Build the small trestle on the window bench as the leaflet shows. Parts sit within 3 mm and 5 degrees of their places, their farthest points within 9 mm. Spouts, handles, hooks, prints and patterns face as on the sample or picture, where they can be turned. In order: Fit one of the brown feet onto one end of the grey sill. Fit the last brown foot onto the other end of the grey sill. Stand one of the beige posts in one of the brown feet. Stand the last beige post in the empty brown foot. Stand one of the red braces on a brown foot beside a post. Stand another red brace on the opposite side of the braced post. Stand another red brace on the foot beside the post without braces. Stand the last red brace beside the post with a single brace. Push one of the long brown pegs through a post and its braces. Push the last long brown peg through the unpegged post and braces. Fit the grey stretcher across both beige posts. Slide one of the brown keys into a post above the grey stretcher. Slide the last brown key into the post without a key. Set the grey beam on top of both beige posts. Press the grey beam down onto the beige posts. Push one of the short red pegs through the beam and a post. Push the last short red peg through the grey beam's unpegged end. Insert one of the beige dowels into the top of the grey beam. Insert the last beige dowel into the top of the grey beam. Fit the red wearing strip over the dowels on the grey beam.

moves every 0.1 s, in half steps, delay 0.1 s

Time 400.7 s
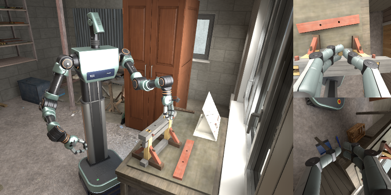C523 R401706502549579538554439558003t500489646i512510647m488509647e332648548 L540649514513597478441489420000t500509645i512495646m488491647e491619590

L487498501503486508500
L477496498505478511500
L470496498505472516500
L468496499506470517500
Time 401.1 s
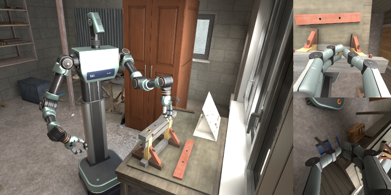C523 R401706502549579538554439558003t500489646i512510647m488509647e333648548 L536649513508598482455487412000t500509645i512495646m488491647e491616588

L471496499506468517500
L469496500506468517500
L468496499506468517500
L468496499506468517500
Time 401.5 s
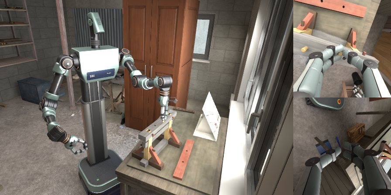C523 R401706502549579538554439558003t500489646i512510647m488509647e333648548 L529649512499599487479487403000t500509645i512495646m488491647e490612586

L468496499504468518500
L468496499504468518500
L469498500506468517500
L474498500505472516500
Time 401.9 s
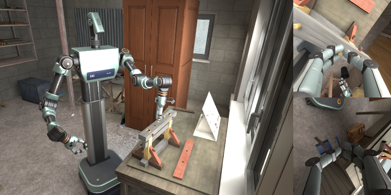C523 R401706502549579538554439558003t500489646i512510647m488509647e333648548 L522648511488599490504491401000t500509645i512495646m488491647e490610584

L478500499504476514500
L485510502504484510500
L490522504500492504500
L498518504
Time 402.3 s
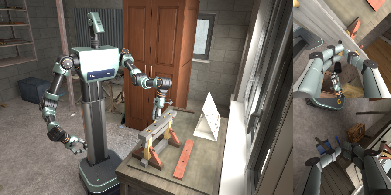C523 R401706502549579538554439558003t500489646i512510647m488509647e333648548 L518651511483598491518494402000t500509645i512495646m488491647e490610584

hold
L500498504
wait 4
L499498506
hold
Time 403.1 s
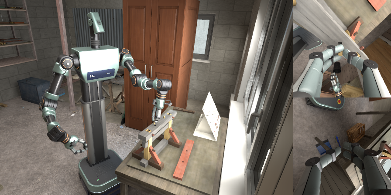C523 R401706502549579538554439558003t500489646i512510647m488509647e333648548 L518652511483598490518493402000t500509645i512495646m488491647e489611585

hold
hold
L502504503
L502510503
L502506503
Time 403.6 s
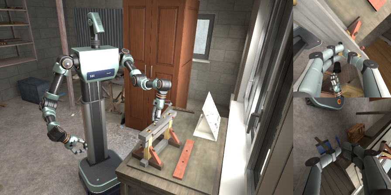C523 R401706502549579538554439558003t500489646i512510647m488509647e333648548 L519653511483598490518493402000t500509645i512495646m488491647e490611585

hold
hold
hold
L499502503
L499506503
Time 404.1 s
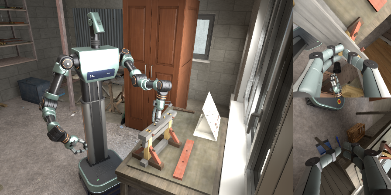C523 R401706502549579538554439558003t500489646i512510647m488509647e333648548 L519653511483598490518493402000t500509645i512495646m488491647e490611585

L500508504
L499506506
L500506504
L499506503
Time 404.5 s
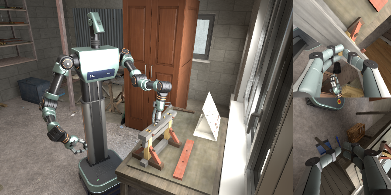C523 R401706502549579538554439558003t500489646i512510647m488509647e333648548 L519655511483598490518493402000t500509645i512495646m488491647e490612585

hold
hold
hold
L500500504t500498500i500499500m500502500
L499498506t500503500i500494500m500497500
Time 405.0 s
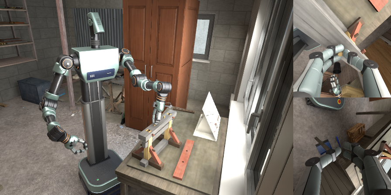C523 R401706502549579538554439558003t500489646i512510647m488509647e333648548 L519656511483598490518493402000t500509645i512495646m488492646e490611585

Lt500509500i500489500m500492500
L499496503t500510500i500488501m500491500
L500484504i500488501m500492500
L500470504t500495500i500501501m500504500
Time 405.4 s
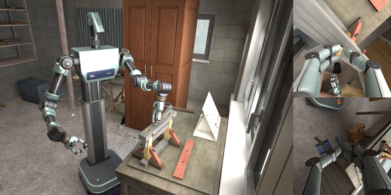C523 R401706502549579538554439558003t500489646i512510647m488509647e333648548 L519656511483598490518493402015t500517645i512486646m488484647e490611585

L499474506492498498500t500491497i500507498m500507498
L498486508485496498500t500482492i500516494m500515494
L497494514477496498500t500499500i500502500m500501500
L499494513471494495500t500494498i500505498m500505498
